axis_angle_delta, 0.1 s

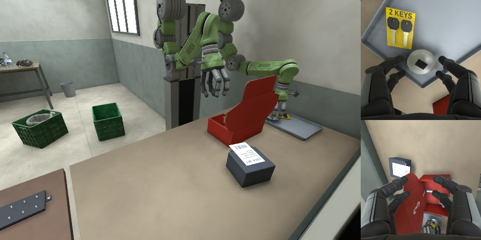R 463 -200 250, 34 -1 -94, -94 5 -34, 50, tips 19 -33 146, 18 33 146, -18 33 146, -18 -33 146. L 469 270 46, 0 0 -100, 74 -68 0, 71, tips 19 44 147, 18 -43 147, -18 -43 147, -18 43 147. Base. Camera 940 -636 488, -75 44 -50, 50 87 1

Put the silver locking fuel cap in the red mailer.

right position: 0.0 0.0 0.0; gripper: 5.1; thumb: 0.0 0.0 0.0; index: 0.0 0.0 0.0; middle: 0.0 0.0 0.0; ring: 0.0 0.0 0.0
left position: 0.0 0.0 -1.6; rotation: 0.01 -1.00 0.09 0.2; gripper: 7.8; thumb: 0.0 0.4 0.0; index: 0.0 -0.4 0.0; middle: 0.0 -0.4 0.0; ring: 0.0 0.4 0.0
base: 0.0 0.0 0.0
